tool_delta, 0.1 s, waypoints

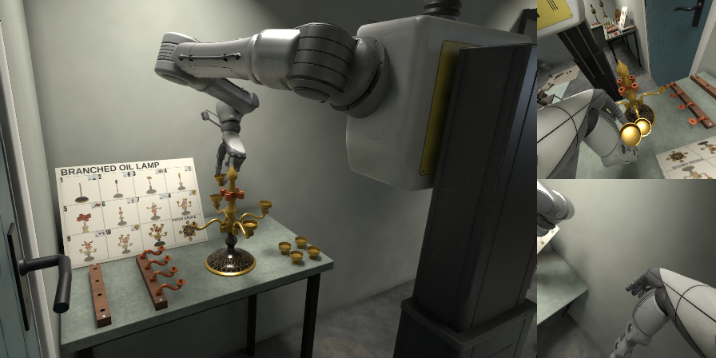R 249 55 1239, 5 100 3, -69 2 72, 104, tips 9 -10 133, 25 112 135, 7 113 135, -11 113 131. L -137 305 1044, -31 95 -4, -60 -16 78, 24, tips 14 -21 134, 17 -74 135, 7 -49 67, -11 -47 60. Base. Camera 543, 1 28 96, 100 -5 0

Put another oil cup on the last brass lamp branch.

R500501500499500501500t500500500i500500500r500500500 L547472496518510448484t501487498i501512497m500502502r500500500 B500500500
